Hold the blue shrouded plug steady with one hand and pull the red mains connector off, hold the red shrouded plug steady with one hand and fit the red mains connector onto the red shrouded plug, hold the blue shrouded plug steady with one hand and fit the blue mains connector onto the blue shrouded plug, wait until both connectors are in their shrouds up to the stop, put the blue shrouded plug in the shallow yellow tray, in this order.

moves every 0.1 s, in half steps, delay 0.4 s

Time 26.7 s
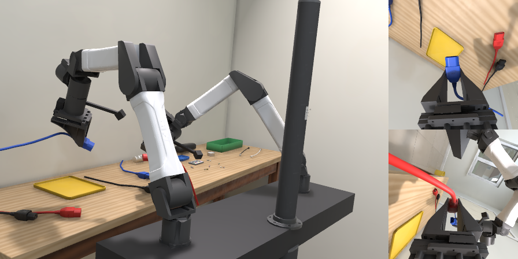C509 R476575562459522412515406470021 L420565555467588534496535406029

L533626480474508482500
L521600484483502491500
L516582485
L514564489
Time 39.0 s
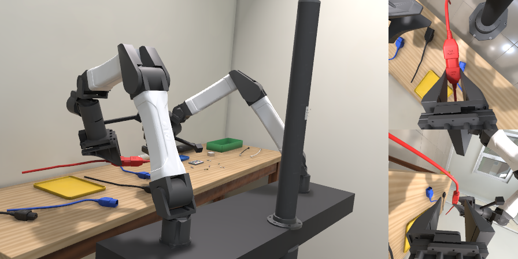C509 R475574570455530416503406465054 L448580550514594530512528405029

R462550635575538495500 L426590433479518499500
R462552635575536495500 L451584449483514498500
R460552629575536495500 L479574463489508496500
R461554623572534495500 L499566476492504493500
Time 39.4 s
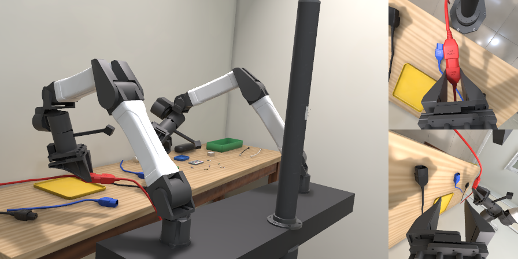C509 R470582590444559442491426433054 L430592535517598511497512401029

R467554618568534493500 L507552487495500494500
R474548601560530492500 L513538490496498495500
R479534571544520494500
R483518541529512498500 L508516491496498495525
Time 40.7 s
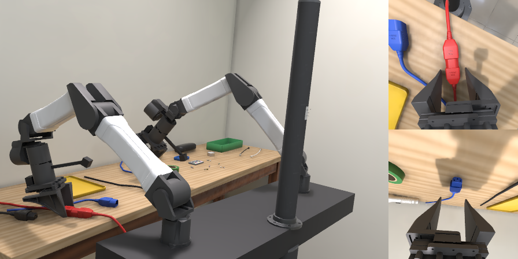C509 R461599631444577530451499413054 L420613525518598499488501401054

R479552509498506501500 L519428548505504504500
R480556510498506501500 L542434574507508502500
R482546506 L570458598504512499500
R485532504500502503460 L587482607502512496500
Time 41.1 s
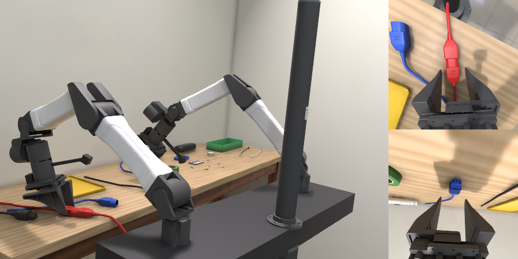C509 R460602632444577530450498413054 L420610526519598498487501401054

R489518509500502503460 L589490603500512497500
R490510503500502503460 L580494587499510496500
R491508502501502502490 L558500559499508496500
R494508505501502502490 L541506537
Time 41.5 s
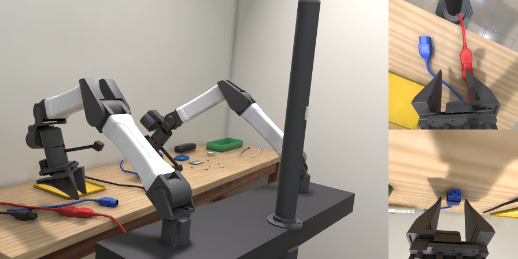C509 R458610633445578531448497414053 L428602537519598499483502402054

R495508506501502502490
R494508505
L507502502498500497500
hold
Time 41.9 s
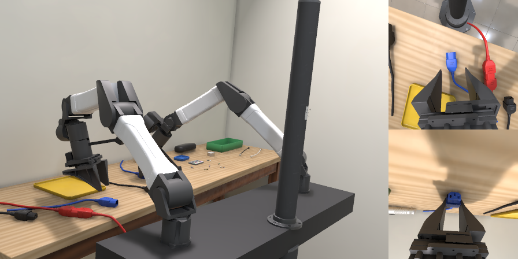C509 R457611632445577531448497414029 L439600551519598499477504403054

hold
L502504503
hold
hold
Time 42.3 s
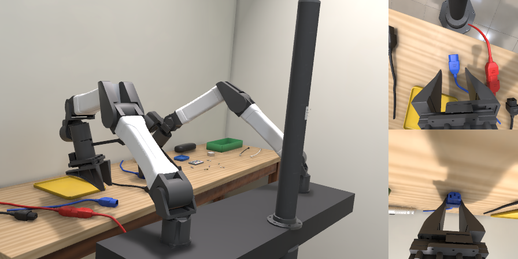C509 R457611633445577531448497414029 L442600552520598498476503403054

hold
R491484505501500504500 L503516498
R489460506502500506500 L504528495
R488442501 L511544494496500498500
R491428502 L514552495
R489420506 L508556494
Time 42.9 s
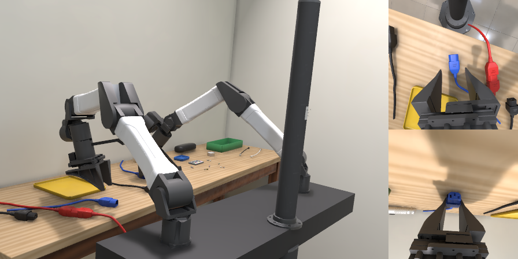C509 R457610633445577531448497415029 L442600553520598498476503403054

R485422507 L508560494
R483436508 L509552495
L509542495
hold
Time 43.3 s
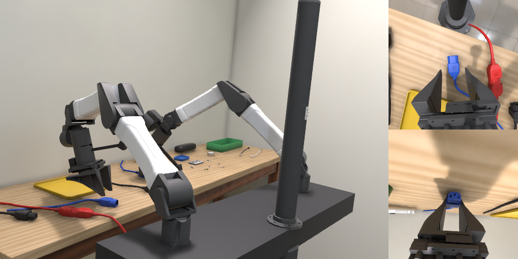C509 R458608632446578530448497414029 L442605552520598498476503403054

L506522495
hold
L506516495496500498460
L506514495496500498460
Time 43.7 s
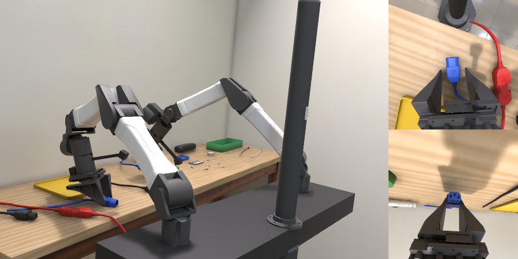C509 R457602633445577531448497414029 L443612552520598498476503403054

L506514495496500498460
L506514495496500498470
hold
hold
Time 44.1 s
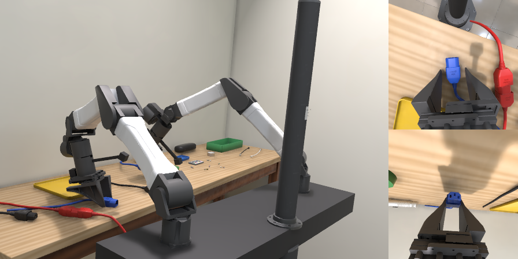C509 R457602633445577531448497414029 L443613552519598498476503403052

L501490502500500500500
R491466502500500507500 L496466505504500502500
R490460500497500510500 L499444508508506504500
R487450493490500513500 L506426511514512505500
R479424473475498520500 L513418507523524507500
R473396452461496525500 L525420503533536510500
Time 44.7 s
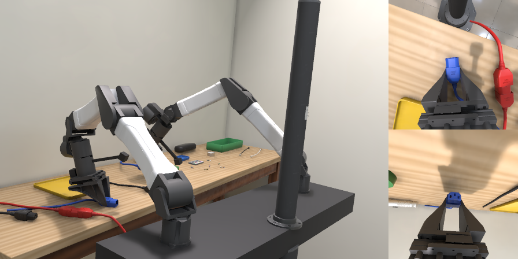C509 R457602633445577531448497415029 L443612552520598498476503403029

R469366433449494532500 L539430498541548514500
R467350422440492536500 L545438496546558517500
R467348412435492540500 L546444495548564523500
R465358406432490540500 L545444496548564526500
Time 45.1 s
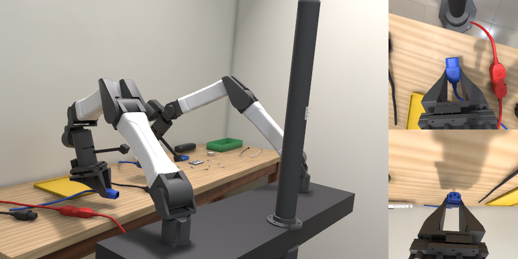C509 R456598629440577522450486415029 L443604552517598503468509406029

R464368397431488541500 L542444495548564529500
R464376394431488541500 L539444498547562532500
R472392398432488540500 L536444500547562535500
R478414399434486536500 L532444503545562539500
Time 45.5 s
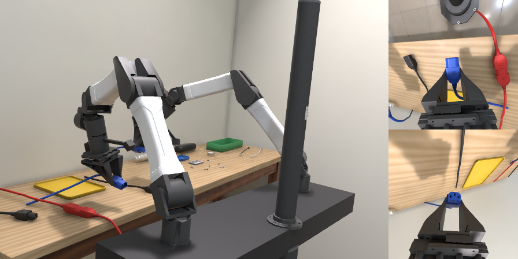C509 R451579615427568493459448425029 L450594551511597524438525426029

R481448406439486529500 L532446506545562541500
R484472414444486525500 L529446508544560544500
R484482424448488525500 L526448510543558545500
R484492429453490524500 L523448513542556548500
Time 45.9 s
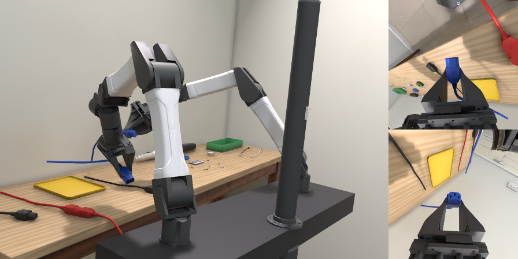C509 R445562598416542465477415452029 L456585550506589545412526460029

R483504435453494521500 L521450514542554551500
R484510437453494518500 L519450515540552552500
R486506443458494517500 L515450516540552555500
R488498451465494517500 L512450519541550557500
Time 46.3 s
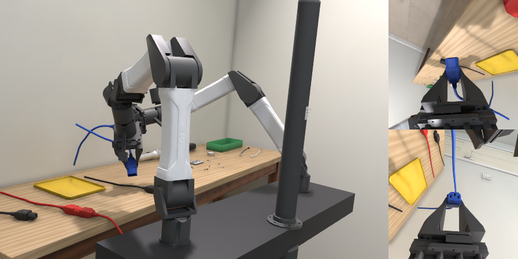C509 R441556585414515451494402482029 L460577551503577563400506497029

R494496466477496513500 L510452523541548559500
R497496480487496510500 L508454524539546561500
L503454523540542562500
L499456521540540565500
